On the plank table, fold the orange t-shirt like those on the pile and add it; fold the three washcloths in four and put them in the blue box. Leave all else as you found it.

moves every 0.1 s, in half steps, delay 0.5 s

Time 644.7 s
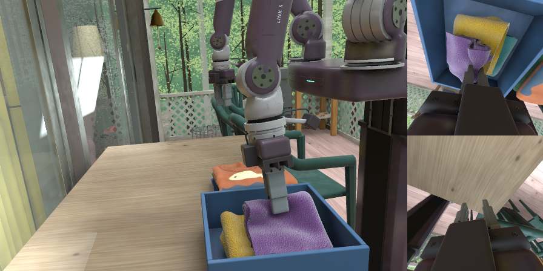C515 R516552541500600500435500576035e540429536 L530571375510599486492514599012e548452399

L501512506
hold
hold
hold
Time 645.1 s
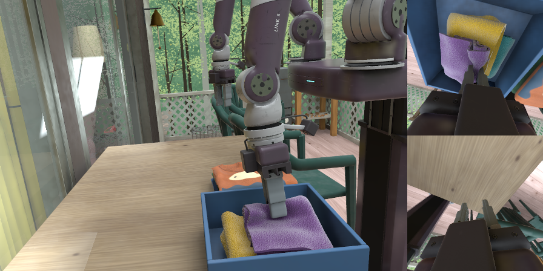C515 R516552541500600500435500576035e540429536 L529575377510599488492513599012e546454399

L501502502502500499506
L502502503502500499510
L502500503504500500505
L502500503504500500505
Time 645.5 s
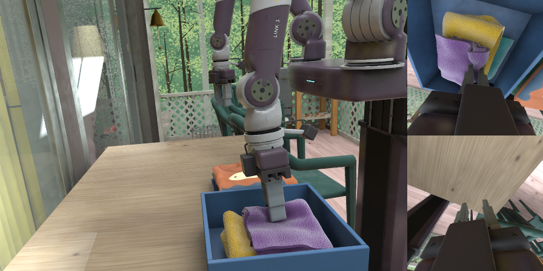C515 R516552541500600500435500576035e540429536 L529577378509599489492512599012e546456399

L502500503504500500500
L500500504503500501509
L500500504503498501500
L501502506506500501500
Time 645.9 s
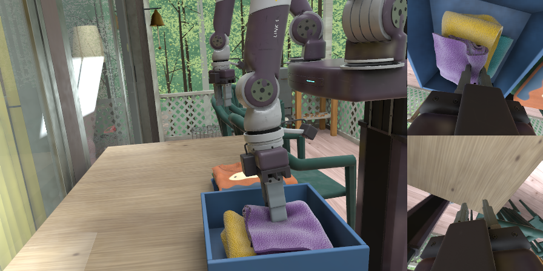C515 R516552541500600500435500576035e540429536 L529577378510599489492511599022e546456399

L501502509508500502500
L500500512508500502500
L499500514508500502500
L499500514509500504500
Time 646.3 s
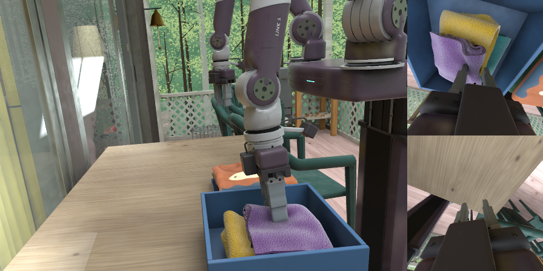C515 R516552541500600500435500576035e540429536 L529576379510599492492509599036e545455398

L502490511
L503480505
L501474502
L500470500
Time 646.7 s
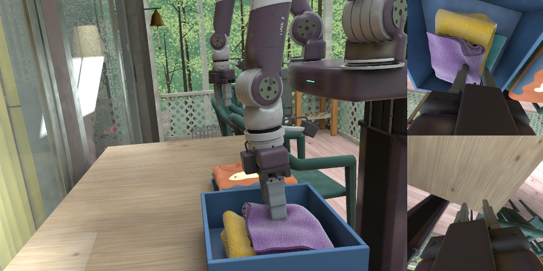C515 R516552541500600500435500576035e540429536 L529576381509600497492503600036e545454397

L507462496
L512454493
L515450491501500502500
L515448491
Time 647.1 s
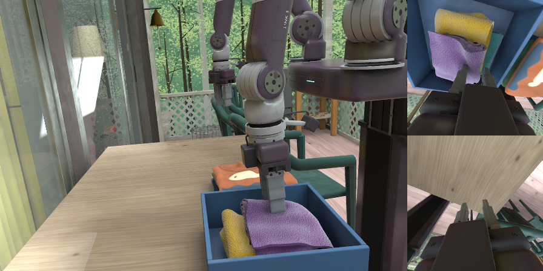C515 R516552541500600500435500576035e540429536 L529572383507600500492500600036e546452397

L514448489
L514450489500500500509
L517458490
L517464490500500500510
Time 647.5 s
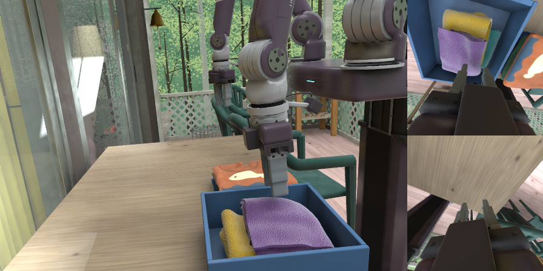C515 R516552541500600500435500576035e540429536 L531563382507600500492500600036e550445399

L518468491
L518470491
L513482494
hold
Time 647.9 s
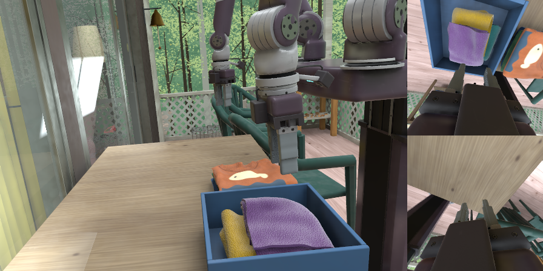C515 R516552541500600500435500576035e540429536 L534552379506600501492500600045e558436401

hold
hold
hold
L494502499498484501497
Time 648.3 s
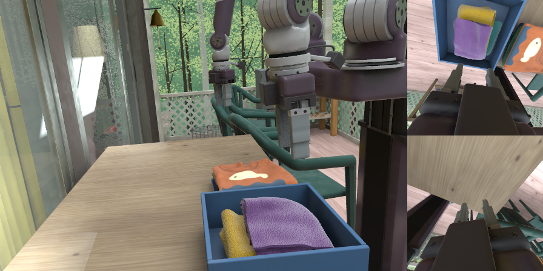C515 R516552541500600500435500576035e540429536 L538545377505600501492500600055e563431403

L489502497498470501496
L486502497498466501500
L486500497498466501500
L488500496498466501500
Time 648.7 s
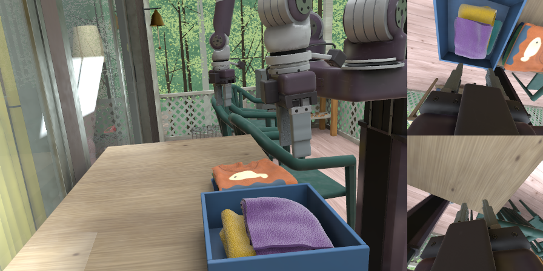C515 R516552541500600500435500576035e540429536 L538544377506600501492500600055e564430403

L488502496498466501496
L488502496497466499500
L486502497497466499500
L486500497498466501500
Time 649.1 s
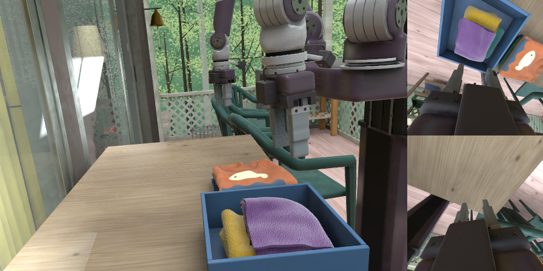C515 R516552541500600500435500576035e540429536 L535545376505600501471501596051e563431402

L486500497498466501496
L488500496498466501500
L488502496498466501500
L488502496498466501500
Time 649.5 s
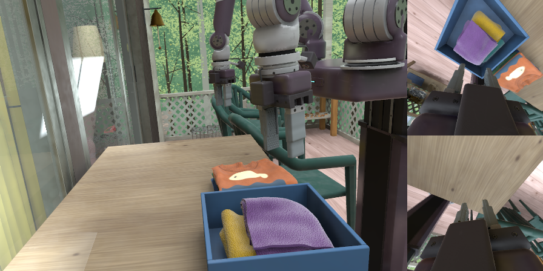C515 R516552541500600500435500576035e540429536 L532544375505600500447502585047e561432402

L486502497498466501497
L486500497498466501500
L489502497498466501500
L489504497498466501500
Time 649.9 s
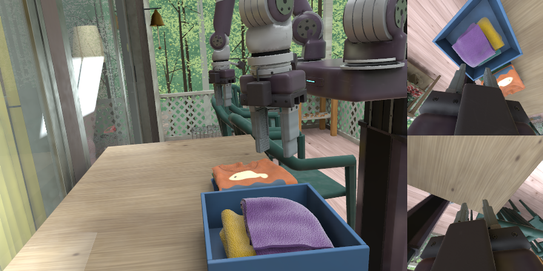C515 R516552541500600500435500576035e540429536 L529544375504600501427503568043e560433402

L487506498498466501497
L486506499498466501500
L486506499498466501500
L487508498498466501500
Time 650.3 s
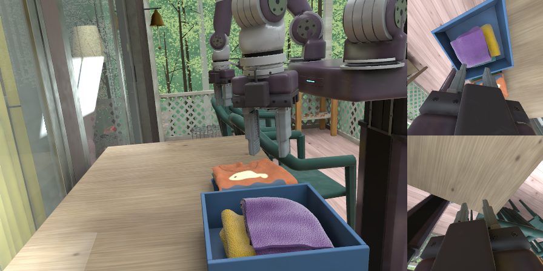C515 R516552541500600500435500576035e540429536 L526544374504600501412503547040e558434401

L487508498499466503500
L487506498499466503500
L487506498498466501496
L487506498498466501500
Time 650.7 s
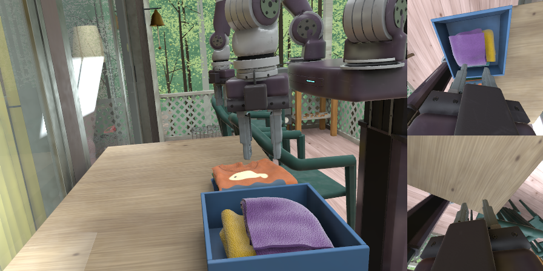C515 R516552541500600500435500576035e540429536 L523545373503600500403503522037e557435401

L487506498498468501500
L487508498498466501500
L486508499499466503500
L486506499499466503500
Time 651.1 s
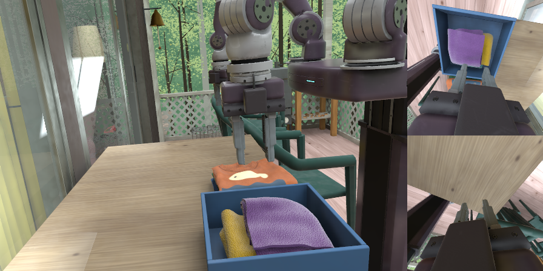C515 R516552541500600500435500576035e540429536 L520546373502600501400502496037e555437400

L488506500498466501497
L488506500498466501500
L488508500498466501500
L493508500500466500500
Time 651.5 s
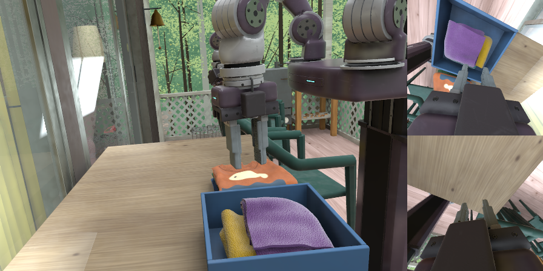C515 R516552541500600500435500576035e540429536 L517548373501600500404501471033e553438400

L496510500500468500500
L498510501500468500500
L498512501500466500496
L498512501498466501500
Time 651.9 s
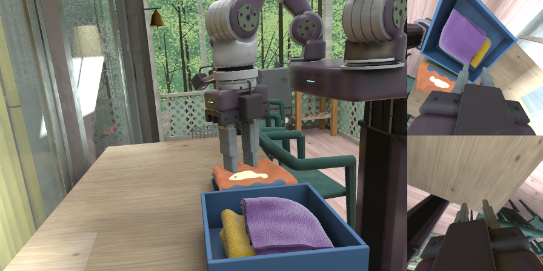C515 R516552541500600500435500576035e540429536 L513549373500600500415500447030e551440399

L498510501498466501500
L499510503500466500500
L498510504500466500500
L497510502500468500500
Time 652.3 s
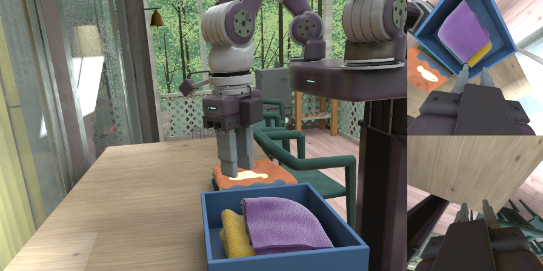C515 R516552541500600500435500576035e540429536 L512551373500600500431500427027e550442399

L498510501500468500497
L498510501498466501500
L497512502498466501500
L497512502500466500500
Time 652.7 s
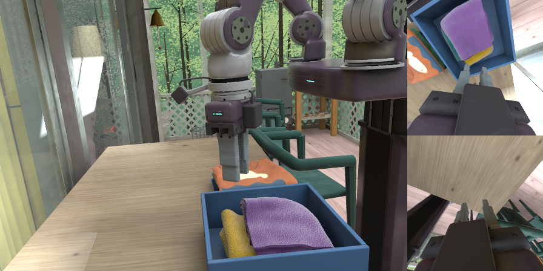C515 R516552541500600500435500576035e540429536 L512553373500600500453500412026e549443399

L498510501500468500500
L501506502500480500500
hold
hold
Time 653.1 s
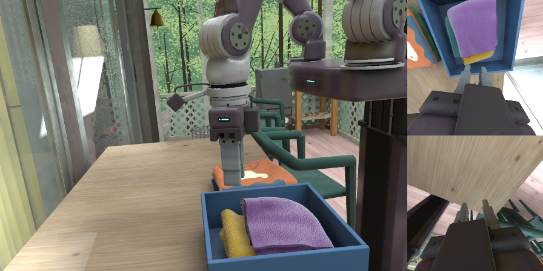C515 R516552541500600500435500576035e540429536 L511555373500600500477500403023e548445398

hold
L516504507497498499508
L532508513494496499517
L539510518493494497500
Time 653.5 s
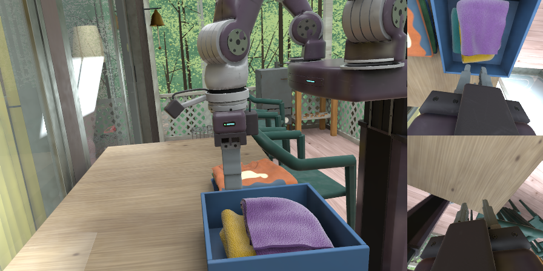C515 R516552541500600500435500576035e540429536 L510557374500600500495500400023e546446398

L538510516493492497510
L540512515493492497500
L538512516493494497500
L536514513495494496500
L534518510496494498500
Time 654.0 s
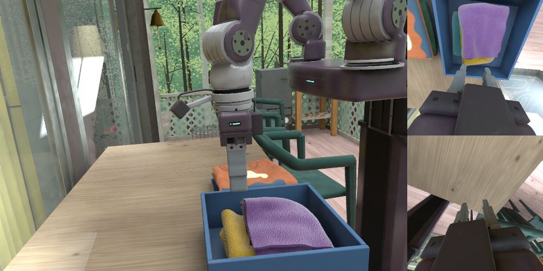C515 R516552541500600500435500576035e540429536 L513558375501600498497498400040e548445399

L533522508496494498500
L531522509496494498500
L519512505496496498500
hold
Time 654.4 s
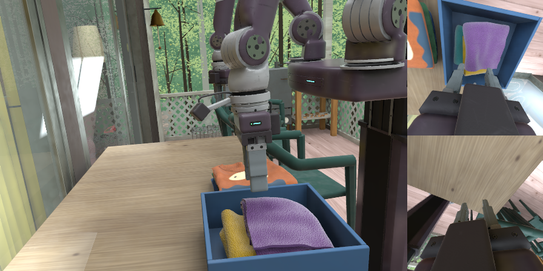C515 R516552541500600500435500576035e540429536 L522560378503600493502493400050e550443402

hold
hold
L502506499
L503510501
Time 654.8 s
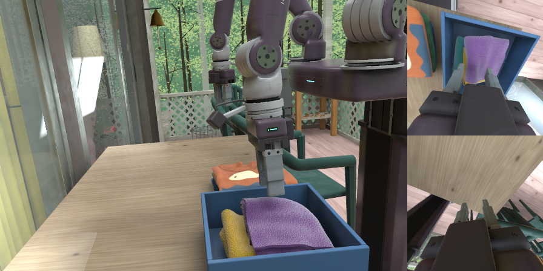C515 R516552541500600500435500576035e540429536 L529564380505599490507490401050e550445402

L503512501
L501512502
L501512502
Re498500501 L503512501e504512502
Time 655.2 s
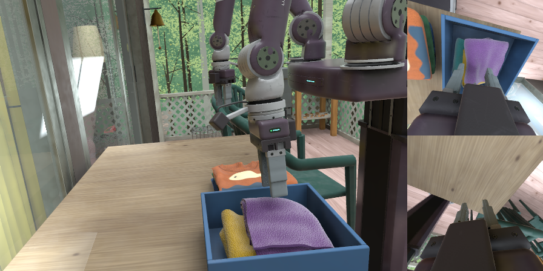C515 R516552541500600500435500576035e540429536 L529564380506599490507489401050e551445402

L502512499e504512500
Re498500501 L500512500500498500500e503512501
L501514502e500512500
L501512502e499510498
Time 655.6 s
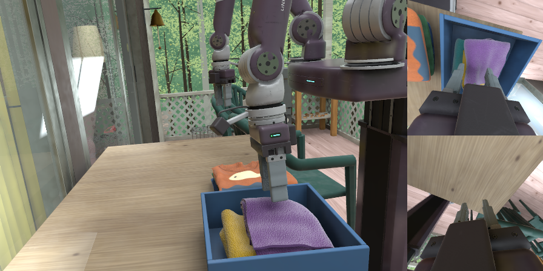C515 R516552541500600500435500576035e540429536 L529567380506599490508489401050e550446402

Re500500500 L502512499e502510499
L502512499e502510499
Re498500501 L501512502e500512500
L501514502e500510500
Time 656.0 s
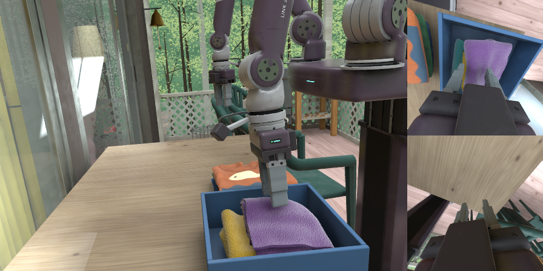C515 R516552541500600500435500576035e540429537 L529569380506599490508489401050e550449402

Re498500501 L501512502e502512499
L503512501e501510497
Re497500502 L502512499e502512499
L500514500e501512497
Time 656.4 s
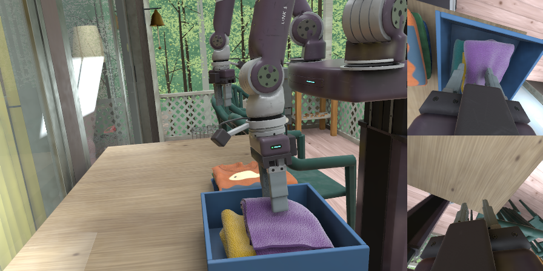C515 R516552541500600500435500576035e540429536 L529572380506599490508489401050e550451402

L501510502e499508498
Le502502499
hold
hold
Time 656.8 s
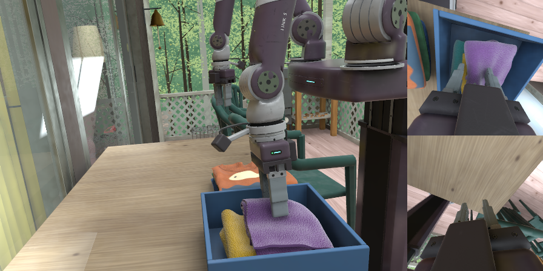C515 R516552541500600500435500576035e540429537 L529574380506599490508489401050e550454402

hold
L501502497502500499493
L501502497502500499487
L501502497
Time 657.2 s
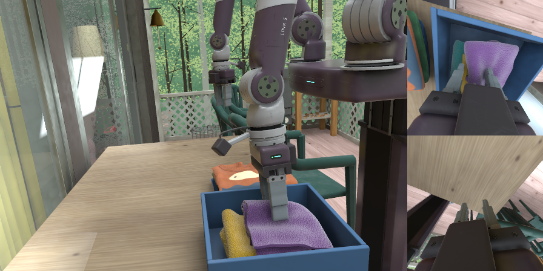C515 R516552541500600500435500576035e540429537 L529576381506599490508489401050e550456402

L501502497498500501491
L502502496
L502502496500500500495
L502502496
L501502497500500500492
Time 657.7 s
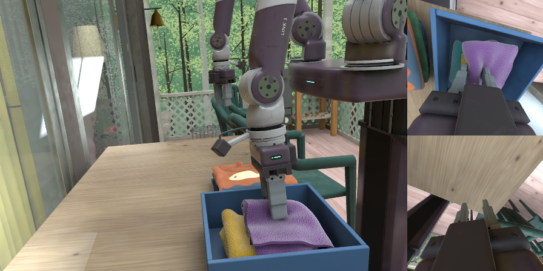C515 R516552541500600500435500576035e540429537 L529576380506599490508490401037e550456401

L500502496
L501502497500500500493
L502502496
L502502496501500502492
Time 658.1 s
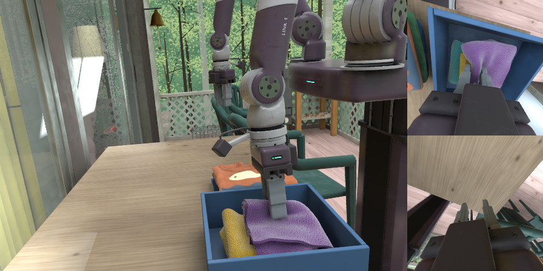C515 R516552541500600500435500576035e540429537 L530576379506599490508489401024e550456401

L501502497
L501504497500500500494
L502504496500500500494
L502502496500500500494
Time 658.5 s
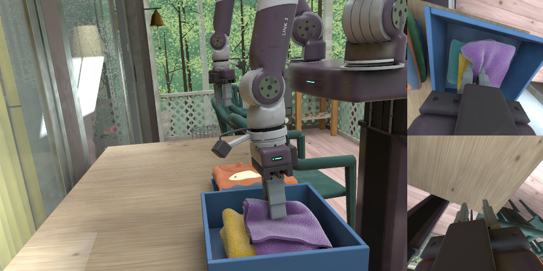C515 R516552541500600500435500576035e540429537 L529576379506599490508489401015e550456400

hold
hold
hold
hold
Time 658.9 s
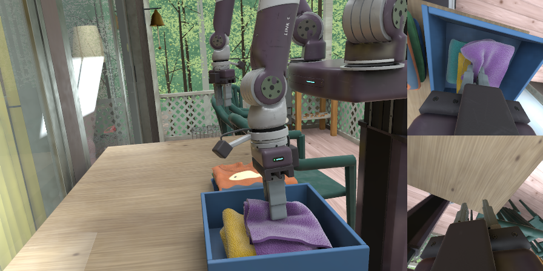C515 R516552541500600500435500576035e540429537 L530576378506599490508490401013e550456400

hold
L500488496503502501500
L500472493
L501466490504502502500
L501466490506504501500
L501466490506504501500
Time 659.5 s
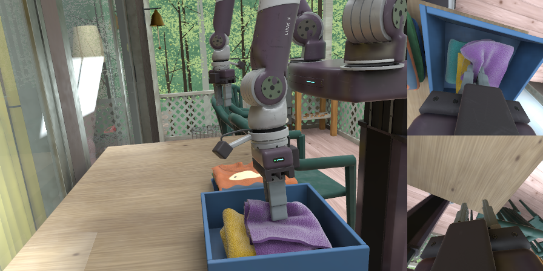C515 R516552541500600500435500576035e540429537 L530576377506599490509490401013e550456399

L501468490506502501500
L503468489506504501500
L501466486
L501466486503504501500
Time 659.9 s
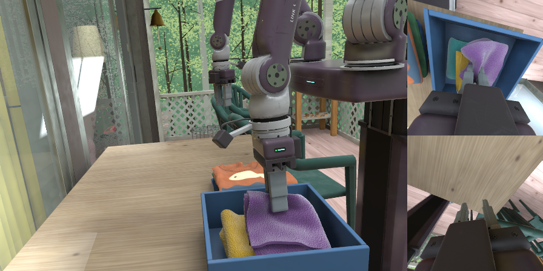C515 R516552541500600500435500576035e540429537 L530570376505600492507492401013e552452399

L502468487504504502500
L502468487504504502500
L501468486504504500500
L501468486504504500500
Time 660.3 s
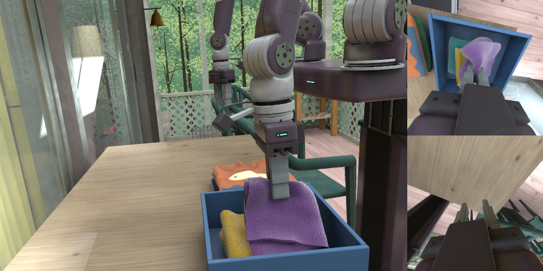C515 R516552541500600500435500576035e540429537 L530562373503600496504496400013e555447398

L499468487504504502500
L500466488503506501500
L500464493501506502500
L498464492501508502500
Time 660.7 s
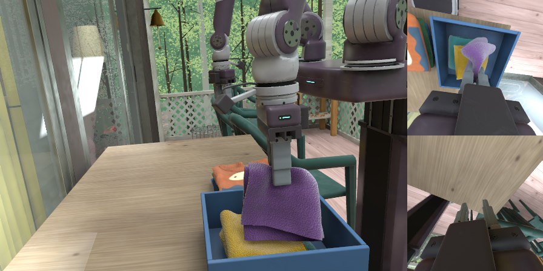C515 R516552541500600500435500576035e540429537 L530555370502600498502498400013e559442398

L498464492501508502500
L498464492500508500500
L499466494500508500500
L500480496
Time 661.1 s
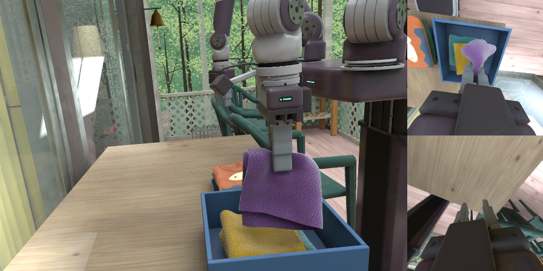C515 R516552541500600500435500576035e540429537 L530547367501600500498500400013e561438398

hold
hold
hold
L501500502
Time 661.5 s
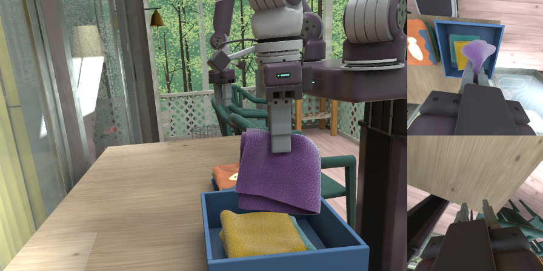C515 R516552541500600500435500576035e540429537 L529539365500600500493500400013e564434400

hold
hold
L500502500501502502500
hold
